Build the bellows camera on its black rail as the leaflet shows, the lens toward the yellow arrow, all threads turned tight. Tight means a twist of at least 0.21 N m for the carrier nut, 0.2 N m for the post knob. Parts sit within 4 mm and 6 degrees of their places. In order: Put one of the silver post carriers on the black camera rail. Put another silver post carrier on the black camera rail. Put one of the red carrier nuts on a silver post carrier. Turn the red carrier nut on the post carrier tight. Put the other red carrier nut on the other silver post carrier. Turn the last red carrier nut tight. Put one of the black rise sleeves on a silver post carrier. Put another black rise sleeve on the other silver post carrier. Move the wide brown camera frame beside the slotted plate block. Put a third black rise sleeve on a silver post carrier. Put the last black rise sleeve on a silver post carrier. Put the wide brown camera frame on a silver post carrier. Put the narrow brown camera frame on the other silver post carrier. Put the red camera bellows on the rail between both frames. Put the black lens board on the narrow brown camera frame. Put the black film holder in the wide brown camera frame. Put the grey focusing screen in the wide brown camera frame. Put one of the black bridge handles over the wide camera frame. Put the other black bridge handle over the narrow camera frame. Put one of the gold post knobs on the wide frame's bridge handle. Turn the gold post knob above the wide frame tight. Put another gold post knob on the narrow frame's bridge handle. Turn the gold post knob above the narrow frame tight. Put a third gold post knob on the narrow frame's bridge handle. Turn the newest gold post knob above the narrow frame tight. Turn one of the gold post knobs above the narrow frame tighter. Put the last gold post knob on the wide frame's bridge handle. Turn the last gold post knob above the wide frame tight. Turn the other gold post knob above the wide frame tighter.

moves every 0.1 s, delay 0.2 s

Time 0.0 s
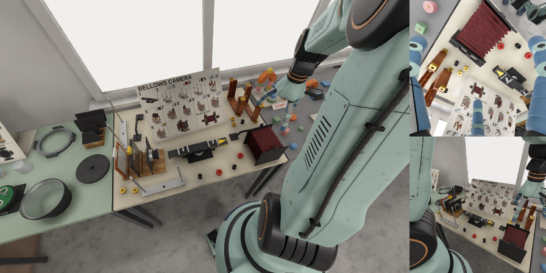C555 R572624365500600499411499454142t500418647i571541647m429541647e548512296

hold
B498500506
B494500521
B489500538
B486500548
B487499546
B491499534
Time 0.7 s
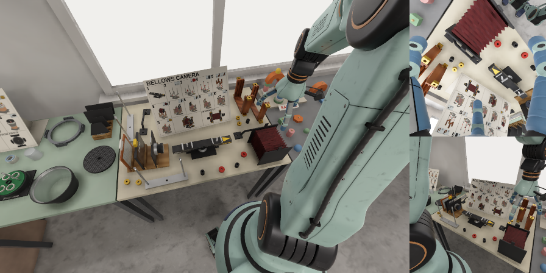C555 R572624365500600499411499454142t500418647i571541647m429541647e549512297

B496500515
hold
hold
hold
hold
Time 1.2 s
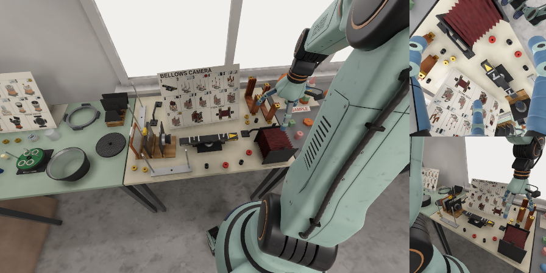C555 R572624365500600499411500454142t500418647i571541647m429541647e548512296

hold
hold
R488502496500503500500t500505500i495497500m505497500
R475504492500506500500t500512500i490494500m510494500
R460505488500508500500t500511500i490494500m510494500
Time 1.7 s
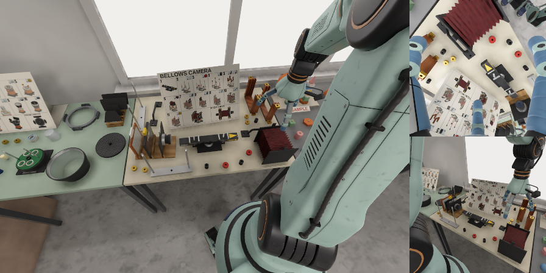C555 R571624365500600499411499455142t500418647i570541647m430541647e548512296

R449506485500511500500t500509499i491495499m509495499
R443508483500513501500t500506500i491495500m509495500
R440508482500513501500t500505500i490495500m510495500
R439508482500513501500t500506500i490494500m510494500
R439508481500514501500t500507500i490494500m510494500
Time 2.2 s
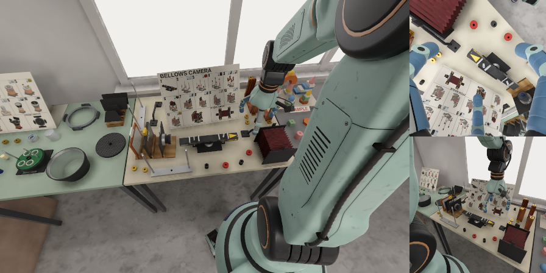C555 R546627357500600499404500473112t500434647i555531647m445531647e542510290

R439508481500514501500t500508500i491495500m509495500
R438508482500514502500t500508500i496498500m504498500
R439509482500514502500t500508500i497498500m503498500
R438508481500514502500t500504500i499500500m501500500
R438508482500513502500t500505500i488493498m512493498
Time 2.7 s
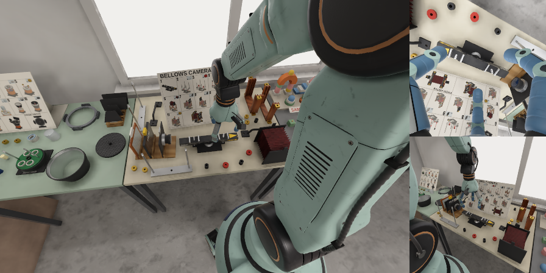C555 R512632347501600500400501499086t500446647i543525647m457525647e534509287

R438509482499513501500t500504500i499499500m501499500
R437508482499514501500t500511499i490494498m510494498
R439508482500514502500t500501500i505503501m495503501
R446508484500512502500
R455507487499510502500
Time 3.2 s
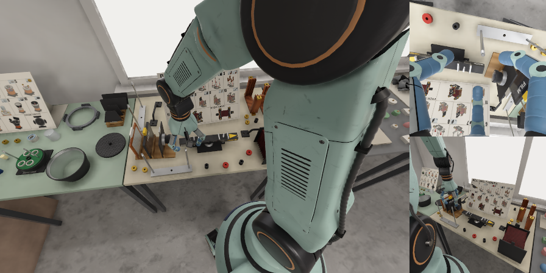C555 R475637336501600501404501527067t500456646i535520646m465520646e520513291

R467506491499507501500t500499500
R478505494500505501500
R489503497
R496500499
hold
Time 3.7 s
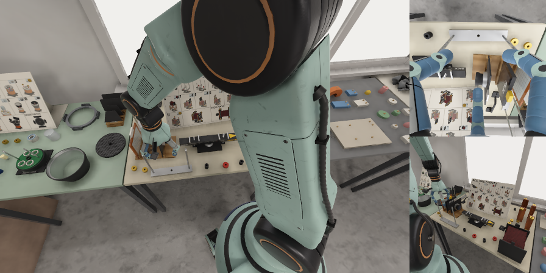C555 R460640331501600500408501538079t500453647i541524647m459524647e511517293

hold
R502509500
R503519500
R501530501
R500538501
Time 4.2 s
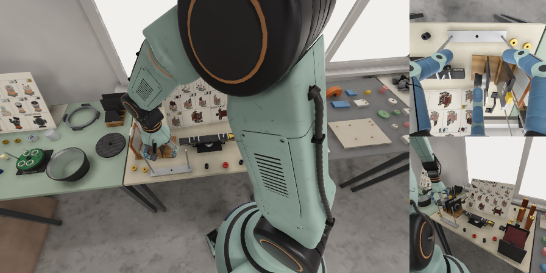C555 R460644331500600500408500538079t500453647i541524647m459524647e509518294

R500544500
R500546500
R500547500
R500545500
R499540500
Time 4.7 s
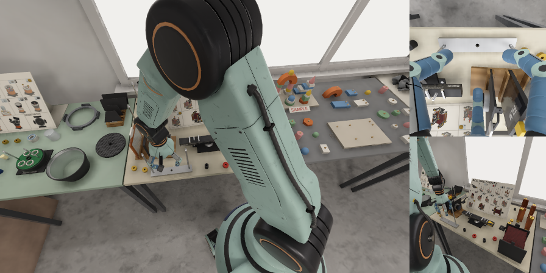C555 R460665332500600500408500538079t500453647i541524647m459524647e499527302

R499534500
R500525500
R501516500
R500508500
hold
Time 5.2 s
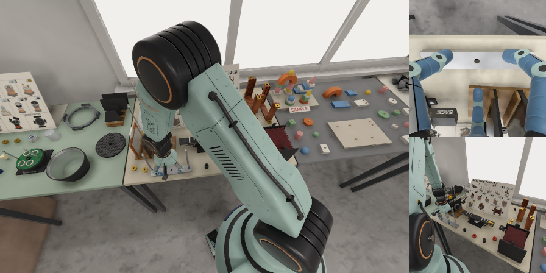C555 R460683332500600500408500538079t500453647i541524647m459524647e489540310

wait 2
R500501500
R500503500
R501504499
R501504499
R500504500
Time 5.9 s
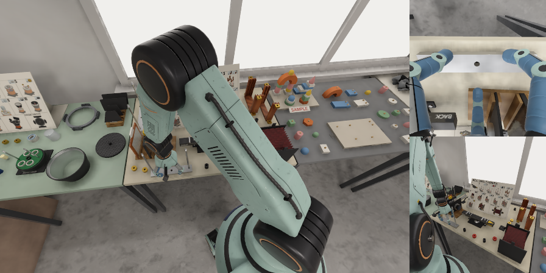C555 R460685331500600500408500538079t500453647i541524647m459524647e488542311

R500504500
R501504500
R501505499
R500505500
R499505500
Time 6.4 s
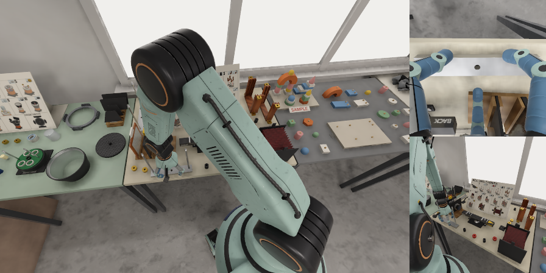C555 R460688331500600500408500538079t500453647i541524647m459524647e487543312

R500506500
R500506500
R500505500
R500505500
R500504500
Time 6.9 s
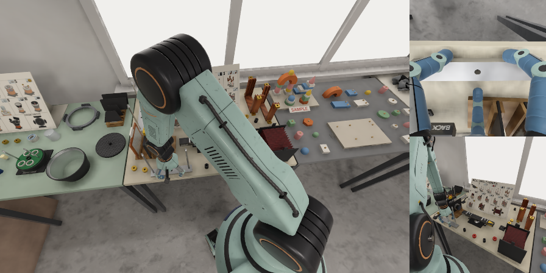C555 R460691331500600500408500538079t500453647i541524647m459524647e486546313

R500500500
hold
hold
hold
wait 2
Rt500505500i496498500m504497500
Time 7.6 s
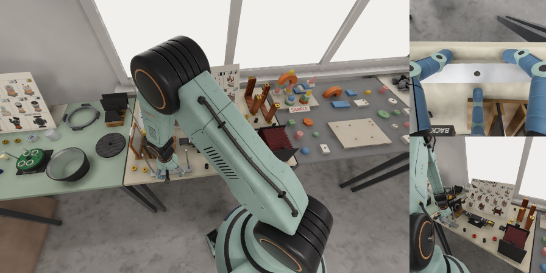C555 R460691331500600500408500538079t500453647i541524647m459524647e485546313

hold
Rt500505500i496497500m504497500
Rt500505500i496497500m505497500
Rt500505500i495497500m505498500
Rt500500499m505497500
Rt500499500i495497500m505497500
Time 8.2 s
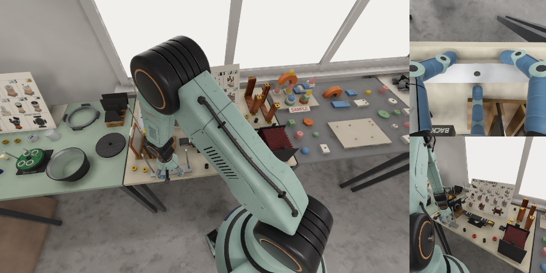C555 R460691331500600500408500538067t500459647i537521647m464520647e485546313

Ri495497500m505497500
Rm505497499
Ri495498500m505497500
Ri494498500m505497500
Rm505498500
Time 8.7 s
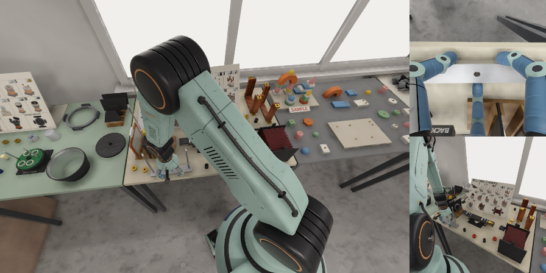C555 R460691331500600500408500538059t500459647i533518647m472516647e485546313

Ri494497500m501500500
Rt500505499i493497498m506497498
Rt500510498i486493495m513493495
Rt500514496i481491492m519490491
Ri483493494m518490492
Ri486497496m518489492
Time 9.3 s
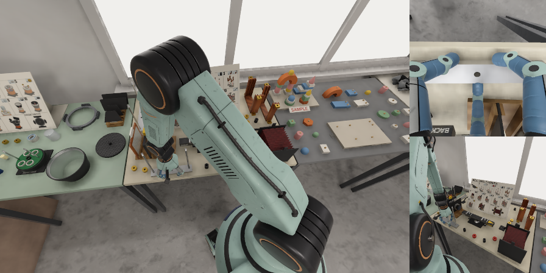C555 R460692331500600500408500538047t500464646i527511645m475515647e485546313

Rt500508498i488500497m517489492
hold
Ri488502497
hold
R501501500501500501500
R501502500502500501500
R500503500503500502500
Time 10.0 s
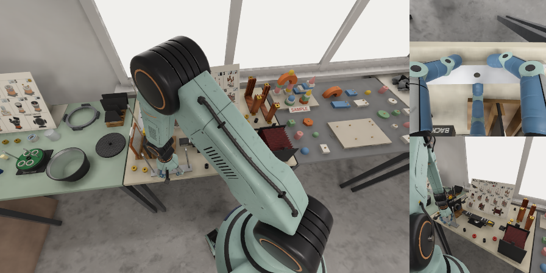C555 R460692331500600501408500538044t500467645i525509644m475515647e485546313

R500504500503500502500
Rt500506499i488503497m518488492
hold
hold
R501493501501501501500
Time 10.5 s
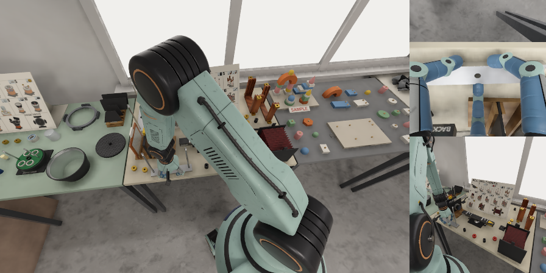C555 R460692331498600504408496538043t500468644i524509644m474516647e485546313

R502482502501502501500t500505499i487504497m518487492
R506466505501504501500
R510454507500507500500t500506498i489498496m519489492
R512448508500509500500
R514448508500510500500
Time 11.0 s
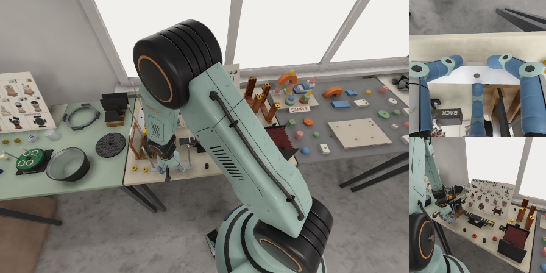C555 R463678333497600505410495544043t500467645i523510644m473515647e493535308

R515450510500511500500
R516456511499512500500
R517469512499513499500i489501497
R520483514500515499500
R528497520500521500500
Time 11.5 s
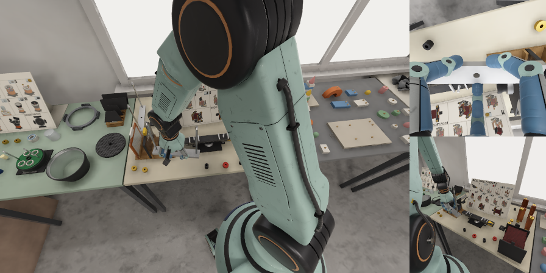C555 R470656338498600505420495560042t500468645i524508644m474515647e507522301

R537506526500527500500
R542511530500531500500
R543512530500532500500
R544513530500532499500
R544514531500533499500
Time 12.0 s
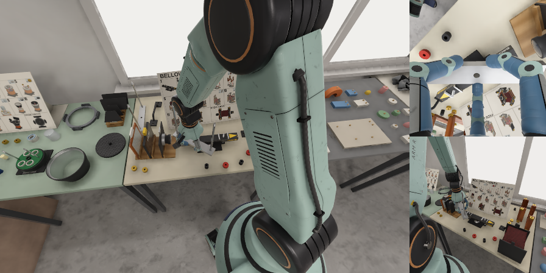C555 R491658352500600505462496592042t500468645i524508644m473515647e516522308

R544514531500533500500i489502497
R544513530500532500500
R539511527501528499500
R532510523501523499500
R523508516501517500500
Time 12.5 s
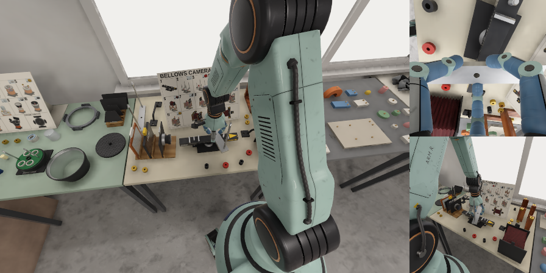C555 R512665367503600503516497599042t500468645i524508644m473515647e523527318

R515505510500512500500
R507502505500506499500
hold
Ri488502497
hold
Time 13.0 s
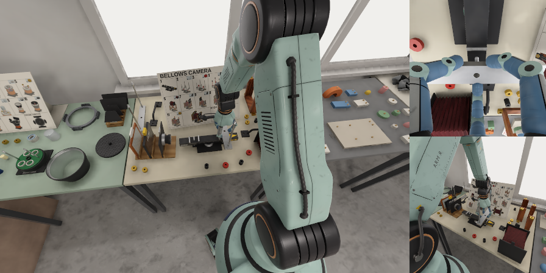C555 R522668374504600502539497592042t500468645i524508644m473515647e528532325

R500499500
R500500500
R499502501499500499500
R499503501498500499500
R499504501498500499500i488503497
R500504500
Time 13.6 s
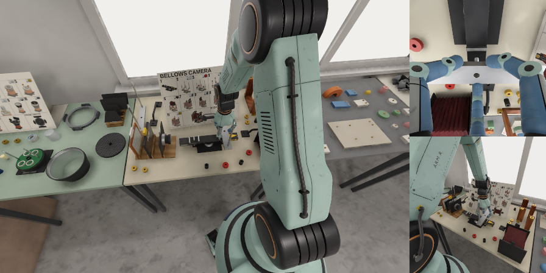C555 R521669374505600501539497592042t500468645i524508644m473515647e527533326

R500504499
R500504499
R500504500
R500504500
R500504500
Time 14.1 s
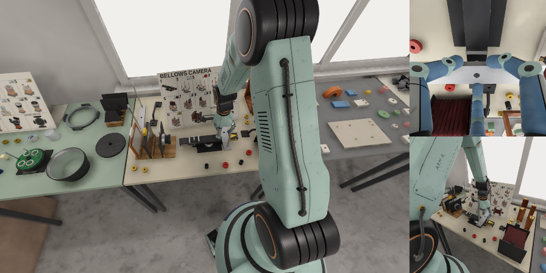C555 R521672374505600500539498592042t500468645i523509644m473515647e527535328

R500504500
R500504500
R500504500
R500503500
R500501500
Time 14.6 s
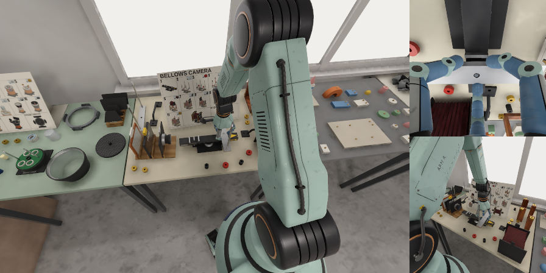C555 R521675374505600500539498592042t500468645i523509644m473515647e526537330

R500500500
hold
hold
R500499500t500504499i491502497m515491494
R500499500499500500500t500501499i497501499m505497498
Rt500499500i501501500m499501500
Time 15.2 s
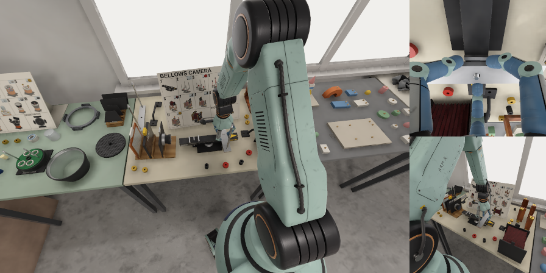C555 R521676374505600500539498592042t500468645i523509644m473515647e526537330

Rt500497500i503502500m498501500
Rt500495501i504503501m496502500
Rt500491502i511509502m490506500
Rt500494501i510509502m492505499
Rt500496501i508508501
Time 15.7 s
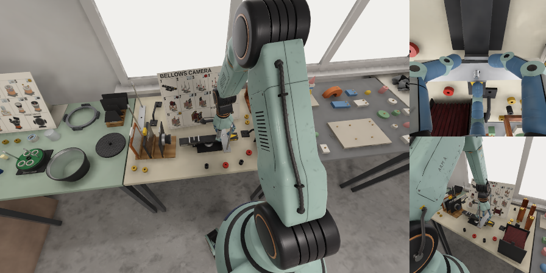C555 R521676374505600499539499592051t500464645i527511645m470517647e526537330

hold
Rt500498500
Rt500499500
hold
R500499500
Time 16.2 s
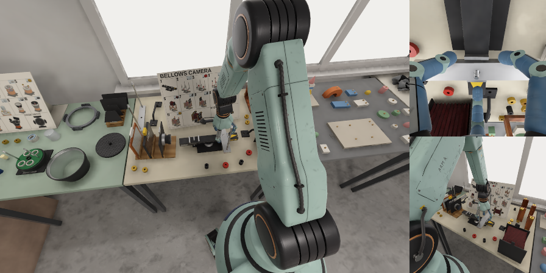C555 R521676374505600499539499592069t500458646i536520646m463521646e526537330

hold
hold
hold
R500489500
R500476500
R501463499500500501500
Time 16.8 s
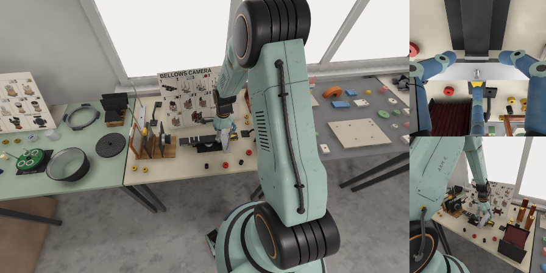C555 R521675374505600499539499592069t500458646i537520646m463521646e526537330

R501453499i500501500
R500447500500500501500
R500444500500500502500
R500443500500500502500
R501444500
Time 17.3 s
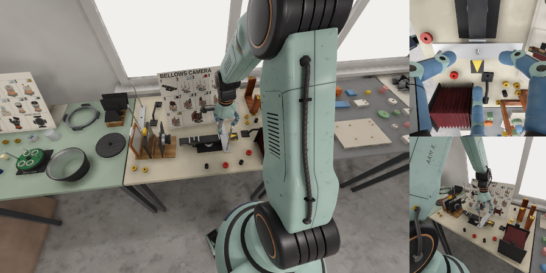C555 R521654374504600500539499592069t500458646i536521646m463521646e530525317

R501450500499500501500
R500458500499500501500
R500470501
R500481500499500501500
R500490500
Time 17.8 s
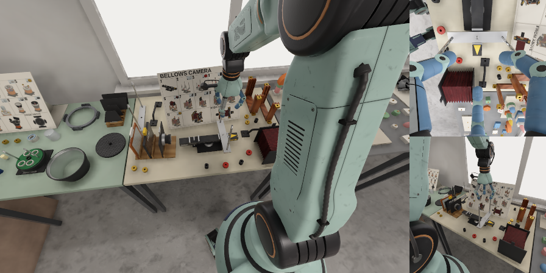C555 R521625374501600500539500592069t500458646i536521646m463521646e534515301

R500497500500500500500
hold
hold
hold
B500502497
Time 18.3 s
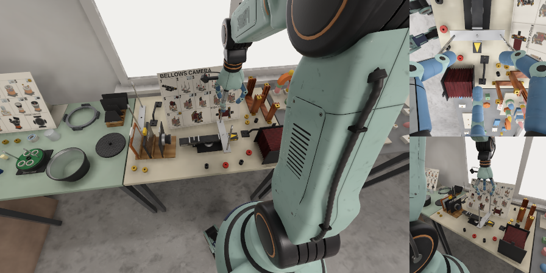C555 R521620374500600500539500592069t500458646i536521646m463521646e535514299

B501506491
B502511485
B503516480
B504520474
B505523468
B506526464
